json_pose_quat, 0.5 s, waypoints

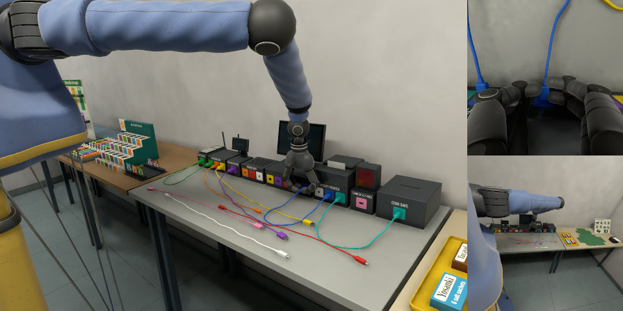R 685 -647 32, 9 3 -100, 17 98 5, 7, tips 0 -17 158, 15 10 159, -15 16 160. Base. Camera -369 -1118 570, 77 56 -31, 57 -82 -9
{"arm": {"position": [0.685, -0.647, 0.032], "rotation": [0.043, 0.085, 0.995, 0.021], "gripper": 0.007, "thumb": [0.000, -0.017, 0.158], "index": [0.015, 0.010, 0.159], "middle": [-0.015, 0.016, 0.160]}, "base": [0.000, 0.000, 0.000]}

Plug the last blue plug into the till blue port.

{"arm": {"position": [0.687, -0.646, 0.033], "rotation": [0.043, 0.086, 0.995, 0.021], "gripper": 0.030, "thumb": [0.000, -0.028, 0.160], "index": [0.015, 0.027, 0.160], "middle": [-0.015, 0.026, 0.160]}}
